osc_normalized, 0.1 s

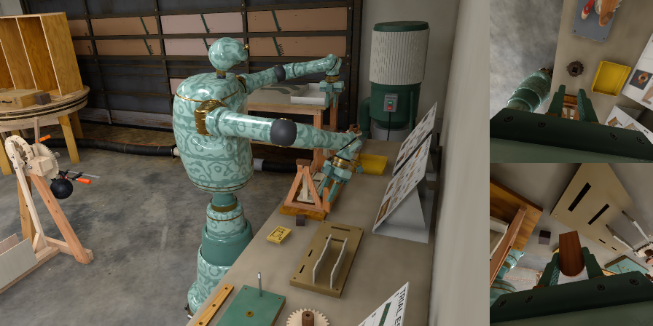R 466 -269 156, -36 -25 -90, 55 -83 1, 40. L 499 409 306, 0 0 -100, 96 -28 0, 24. Base. Camera 437 -1552 872, -19 89 -41, 98 17 -7

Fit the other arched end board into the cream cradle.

[0.006, 0.169, 0.006, 0.006, -0.003, 0.124, 0.45, 0.000, 0.000, 0.000, 0.000, 0.000, 0.000, 0.57, 0.000, 0.000, 0.000]
